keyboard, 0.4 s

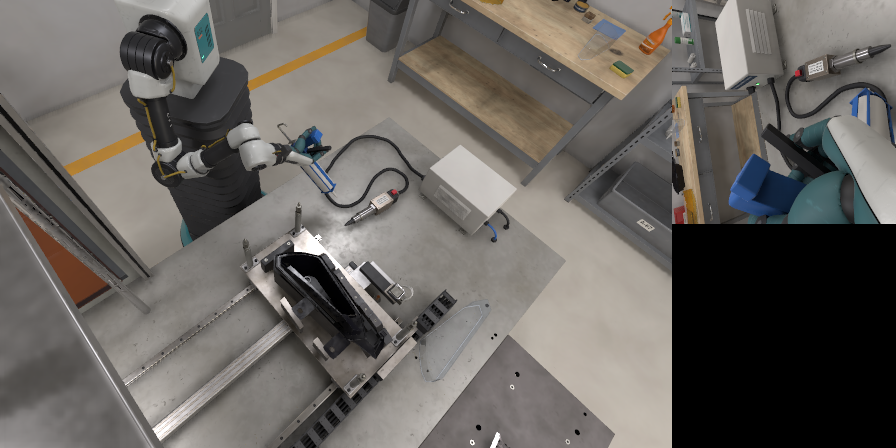R 35 842 798, 48 -7 87, 64 71 -29, 48, tips 24 19 126, 25 98 127, 3 67 127, -11 68 123, -24 80 110. Base. Camera 1182, 10 86 50, 99 -11 0

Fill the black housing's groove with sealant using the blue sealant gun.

> d2 w1 x15 B 21 64 -10.8
